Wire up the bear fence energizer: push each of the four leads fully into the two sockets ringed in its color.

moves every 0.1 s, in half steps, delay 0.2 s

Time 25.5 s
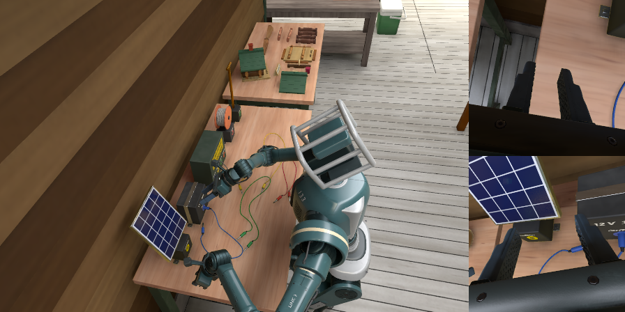C544 R441769471419558489506527596062e511777535 L435797396448585513525500597027e503752325

R494550495502536483500e470462470 L500500500
R496550496503534481500e472464466
R495548497502534483500e475466465
R496548498502536483500e477466462
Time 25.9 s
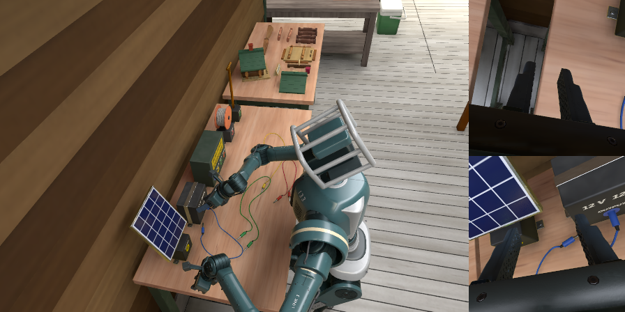C544 R439780470427568511534523591062e504768529 L435796394449585513525500597027e504751324

R497550496502536483500e477468455
R498548495502534483500e480470454
R498548495502534483500e484474452
R498548495501536485500e485472448
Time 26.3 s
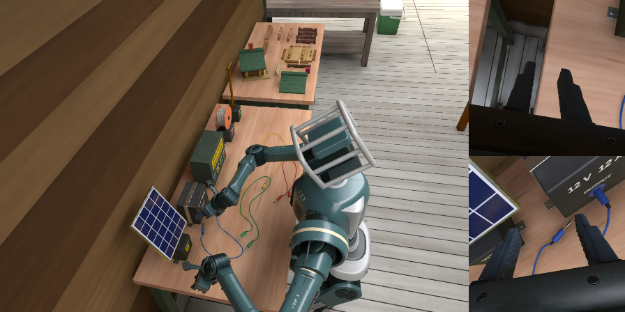C544 R438791469442576529560515579062e499761521 L435796394448585513525500597027e504751324

R496546494501536485500e488476443
R496540494501530485500e492486445
R498532495499524488500
R499520497499516493500
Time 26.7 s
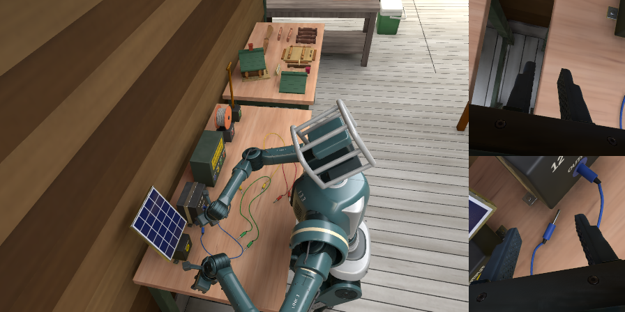C544 R438801468462582544580505560062e496755509 L435796394448585513525500597027e504751324

R501508498
hold
hold
hold
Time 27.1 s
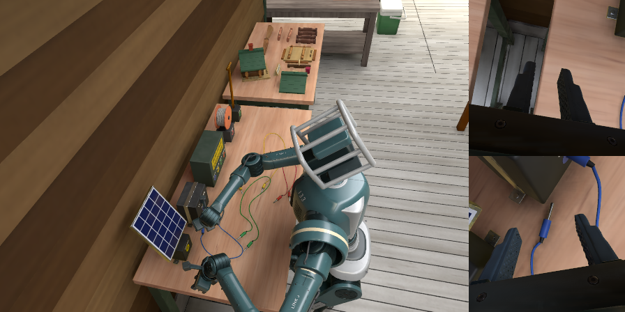C544 R438806467473584548587500549062e495756502 L435796394449585513525500597027e504751324

R499518506
R499538511
R500550513
R501552512502500501500
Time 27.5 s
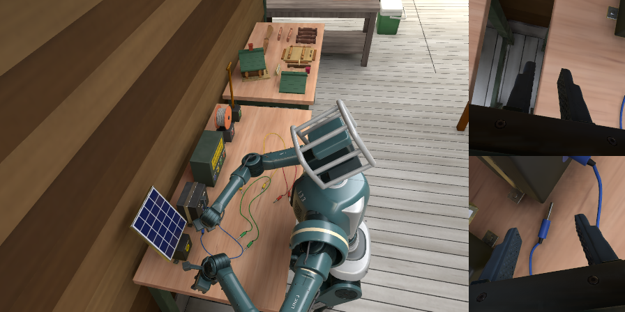C544 R438809468473584547587500550062e495756502 L435796394448585513525500597027e504751324

R501542507
R499530502
R500520500
R501514498
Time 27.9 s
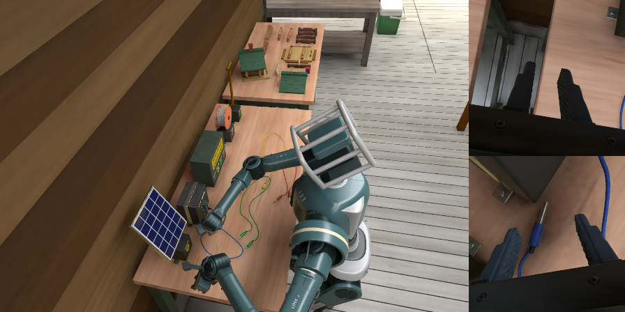C544 R438819470473583548587500550062e497762503 L435796394449585513525500597027e504751324

R500510500
R500510500
hold
hold
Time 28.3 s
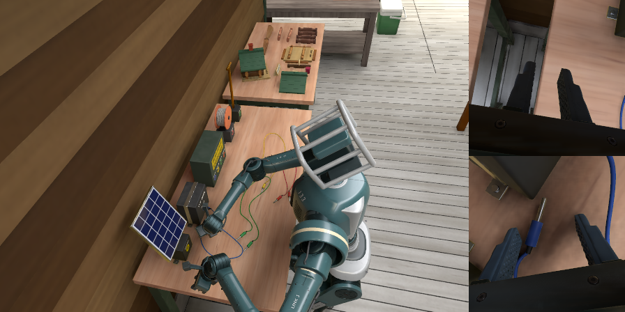C544 R438822470472583548587500550062e497763502 L435796394448585513525500597027e504751324

hold
R500506500498500499460
R500504500498500499460
R500504500499500502460
R499504502499500502460
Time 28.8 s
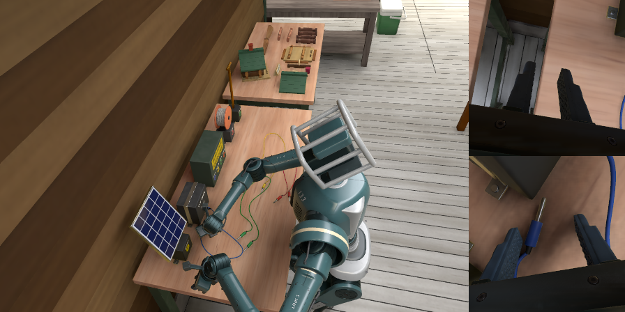C544 R438822470473583548587499550055e497763502 L435796394448585513525500597027e504751324

R496504500497500501460
R494504499497500501467
hold
hold
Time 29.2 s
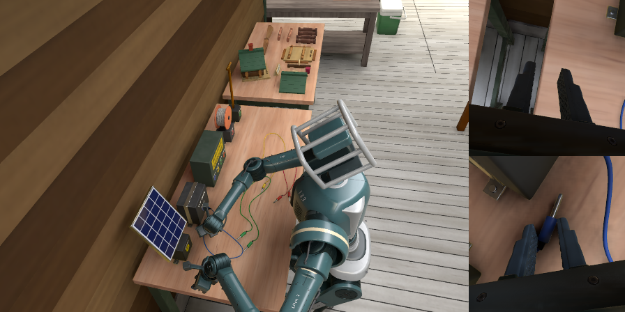C544 R438822470473584548587500549019e497763503 L435796394448585513525500597027e504751324

hold
hold
hold
hold
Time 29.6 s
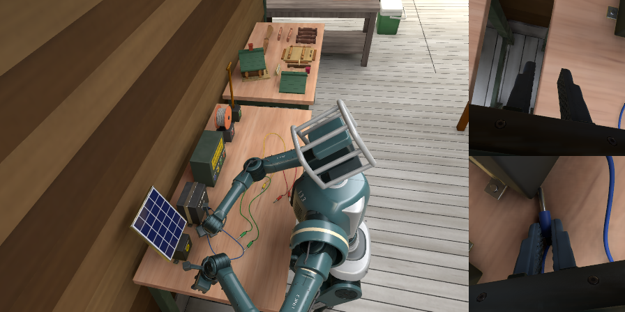C544 R438822469473584548587500549012e497763502 L435796394448585513525500597027e504751324

hold
hold
R507486499500496500500
R518464500500492500500
R531438504500484500500
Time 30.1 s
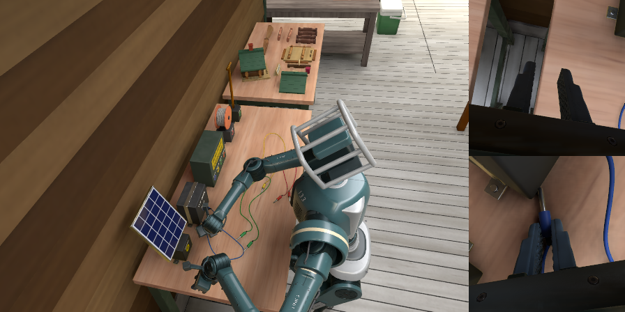C544 R438821469473584548587500550012e497763502 L435796394448585513525500597027e504751324

R542424514500476500500e496448567
R545434540501472498500e505444589
R541454565501468498500
R535476582501468498500
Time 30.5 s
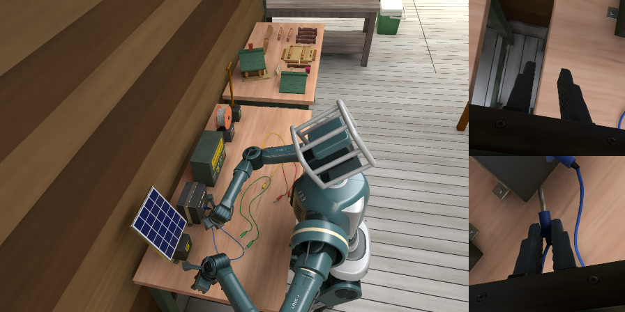C544 R445808472465583543578501562012e496757513 L435796394448585513525500597027e504751324

R530490593501470498500
R526500596501472498500
R525500595501472498500
R525500595501472498500
